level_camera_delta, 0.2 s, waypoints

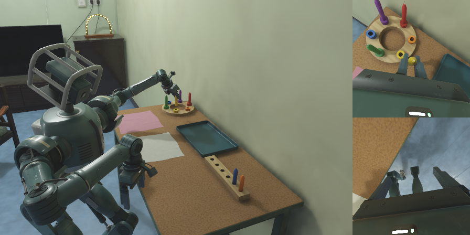R -142 685 782, 0 100 0, -32 0 -95, 110. L 12 658 1691, 44 79 42, 69 0 -72, 17. Base. Camera 1613, 0 43 90, 100 -1 0

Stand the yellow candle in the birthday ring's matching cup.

R500500500 L489506531501497500494
